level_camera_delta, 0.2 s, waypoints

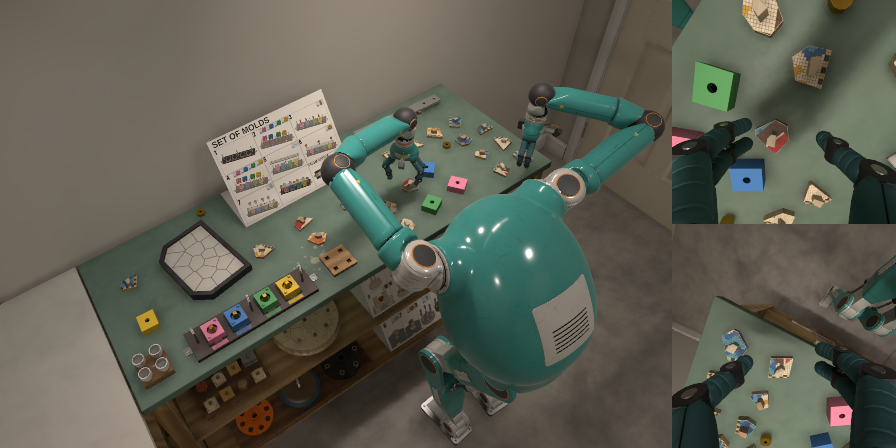R 523 1245 1303, 1 100 0, -42 0 -91, 67, tips 0 -43 145, 12 42 147, -12 42 147. L 128 1276 1261, 1 100 -2, -97 1 25, 70, tips 0 44 146, 12 -43 147, -12 -42 147. Base. Camera 1354, -6 76 64, 100 7 0

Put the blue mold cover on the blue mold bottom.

R500500500500500500501t500500500i500500500m500500500 L542504545502497501501t500501500i500500500m500500500 B500500500
